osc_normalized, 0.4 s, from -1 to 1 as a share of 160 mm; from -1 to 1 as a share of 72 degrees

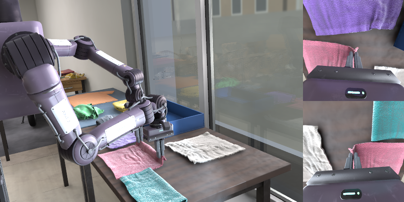R 503 -55 40, 0 0 -100, -100 0 0, 4. L 503 144 40, 1 0 -100, 100 -1 1, 4. Base. Camera 5 -1051 544, 42 87 -25, 89 -45 -8

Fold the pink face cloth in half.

[-0.192, 0.003, 0.170, 0.000, 0.000, 0.000, 1.00, -0.194, 0.006, 0.169, -0.001, -0.002, 0.000, 1.00, 0.000, 0.000, 0.000]
